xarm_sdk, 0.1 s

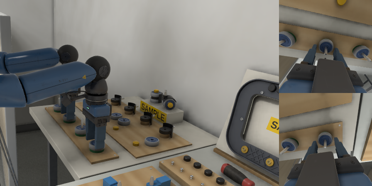R 346 -192 37, 0 0 -100, 1 -100 0, 58. L 345 69 36, 0 0 -100, 1 -100 0, 58. Base. Camera 19 -932 417, 52 81 -27, 85 -52 7
right.set_servo_cartesian([346.4, -192.2, 36.6, 180.0, 0.1, 0.5])
right.set_gripper_position(528)
left.set_servo_cartesian([344.9, 68.8, 36.2, -179.9, 0.1, 0.4])
left.set_gripper_position(528)
base.move(0.0, 0.0, 0.0)

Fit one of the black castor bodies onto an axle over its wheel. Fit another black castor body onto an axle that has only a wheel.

right.set_servo_cartesian([364.2, -182.9, 66.3, 180.0, 0.2, 0.5])
right.set_gripper_position(492)
left.set_servo_cartesian([362.2, 77.1, 66.0, -179.9, 0.1, 0.4])
left.set_gripper_position(492)
base.move(-0.1, 0.0, 0.0)
